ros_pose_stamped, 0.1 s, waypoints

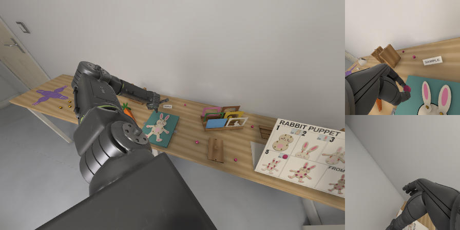R 541 -279 547, 75 63 -21, 65 -76 5, 81, tips 13 -10 103, 18 89 104, 3 90 105, -11 90 102, -24 88 86. L 334 629 92, 14 -1 -99, -8 -100 0, 4, tips 13 -27 104, 13 -49 105, 6 -38 55, -8 -35 50, -18 -34 45. Base. Head 56 46. Camera 97 68 669, 39 58 -72, 83 -56 0
right_pose: {position: {x: 0.5407, y: -0.2787, z: 0.5475}, orientation: {x: -0.724, y: -0.285, z: -0.596, w: 0.199}}
right_gripper: {position: 0.0806}
right_thumb: {thumb_x: 0.0125, thumb_y: -0.0104, thumb_z: 0.1033}
right_index: {index_x: 0.0178, index_y: 0.0890, index_z: 0.1043}
right_middle: {middle_x: 0.0033, middle_y: 0.0896, middle_z: 0.1053}
right_ring: {ring_x: -0.0106, ring_y: 0.0899, ring_z: 0.1022}
right_little: {little_x: -0.0237, little_y: 0.0879, little_z: 0.0858}
left_pose: {position: {x: 0.3344, y: 0.6294, z: 0.0915}, orientation: {x: 0.997, y: -0.039, z: 0.068, w: 0.004}}
left_gripper: {position: 0.0040}
left_thumb: {thumb_x: 0.0127, thumb_y: -0.0266, thumb_z: 0.1042}
left_index: {index_x: 0.0132, index_y: -0.0488, index_z: 0.1055}
left_middle: {middle_x: 0.0056, middle_y: -0.0376, middle_z: 0.0554}
left_ring: {ring_x: -0.0081, ring_y: -0.0350, ring_z: 0.0497}
left_little: {little_x: -0.0177, little_y: -0.0340, little_z: 0.0450}
base: {forward: 0.0000, left: 0.0000, turn_left: 0.000}
head: {pan: 0.978, tilt: 0.804}

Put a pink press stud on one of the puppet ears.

right_pose: {position: {x: 0.5405, y: -0.2788, z: 0.5475}, orientation: {x: -0.724, y: -0.285, z: -0.596, w: 0.199}}
left_pose: {position: {x: 0.3461, y: 0.5951, z: 0.0578}, orientation: {x: 0.997, y: -0.033, z: 0.069, w: 0.004}}
left_gripper: {position: 0.0000}
left_thumb: {thumb_x: 0.0138, thumb_y: -0.0324, thumb_z: 0.1029}
left_index: {index_x: 0.0145, index_y: -0.0426, index_z: 0.1044}
left_middle: {middle_x: 0.0055, middle_y: -0.0374, middle_z: 0.0547}
left_ring: {ring_x: -0.0082, ring_y: -0.0349, ring_z: 0.0496}
left_little: {little_x: -0.0174, little_y: -0.0341, little_z: 0.0451}
base: {forward: -0.0002, left: -0.0002, turn_left: 0.001}
head: {pan: 0.976, tilt: 0.804}
